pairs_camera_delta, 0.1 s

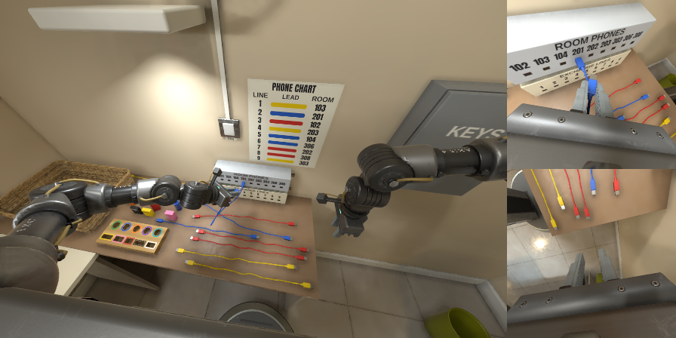R 276 200 564, 0 70 72, 17 -71 68, 26. L -80 99 722, 55 7 83, 70 51 -50, 14. Base. Camera 1571, 0 -70 -72

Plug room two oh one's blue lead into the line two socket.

R: position x=+0 y=+0 z=+0 rotation rx=-0.1 ry=-0.1 rz=+0.0 | L: position x=-38 y=-13 z=+23 rotation rx=+0.0 ry=-7.0 rz=-7.2 grip=-14 | base forward=+0 left=+0 turn_left=+0.0
